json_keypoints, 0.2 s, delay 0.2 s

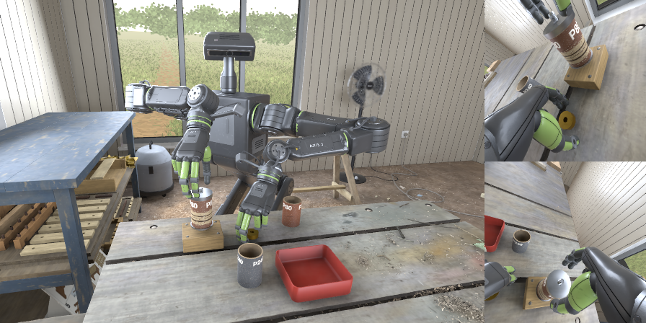R 462 228 159, -3 8 -100, 96 28 0, 69, tips 15 5 124, 24 88 125, 6 90 125, -10 40 66, -22 39 60. L 374 324 18, 0 0 -100, -100 -3 0, 62, tips 15 -8 124, 24 -84 125, 6 -86 125, -10 -42 58, -22 -41 52. Base. Camera 943 647 441, -80 -50 -33, -53 84 2
{"right": {"points": [465.2, 218.6, 278.4, 419.3, 215.5, 159.0, 504.9, 240.7, 158.8], "thumb": [14.9, 4.8, 124.4], "index": [23.7, 88.3, 125.4], "middle": [6.2, 89.9, 125.1], "ring": [-10.0, 39.7, 66.4], "little": [-21.6, 38.7, 59.8]}, "left": {"points": [374.6, 323.9, 137.9, 333.3, 323.0, 18.1, 414.9, 325.8, 17.8], "thumb": [14.7, -8.2, 124.4], "index": [24.0, -84.2, 125.4], "middle": [5.9, -85.5, 125.2], "ring": [-9.6, -42.0, 57.9], "little": [-21.9, -40.8, 52.3]}, "base": [0.0, 0.0, 0.000]}

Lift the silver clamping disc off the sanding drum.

{"right": {"points": [465.5, 218.6, 272.6, 419.6, 215.5, 153.2, 505.2, 240.8, 152.9], "thumb": [15.0, 4.9, 124.5], "index": [23.7, 88.5, 125.3], "middle": [6.6, 88.9, 125.2], "ring": [-10.3, 40.2, 66.1], "little": [-21.4, 38.6, 59.7]}, "left": {"points": [374.5, 323.9, 137.9, 326.0, 322.8, 18.1, 422.2, 326.0, 17.7], "thumb": [14.8, -0.2, 124.5], "index": [23.8, -91.5, 125.9], "middle": [5.9, -92.9, 125.4], "ring": [-9.6, -40.0, 64.9], "little": [-20.7, -39.5, 59.5]}, "base": [-0.2, 0.0, 0.000]}
